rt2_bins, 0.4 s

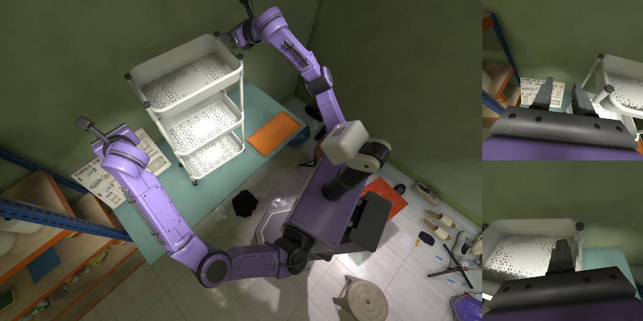R 622 -212 768, 86 -5 -50, -8 -100 -4, 0. L 677 272 762, 88 -25 -41, -27 -96 0, 38. Base. Camera 173 350 1259, 26 -35 -90, -84 -55 -2

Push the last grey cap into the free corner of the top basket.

0 164 102 136 124 121 110 255 128 128 128 128 128 128 152 128 128 128
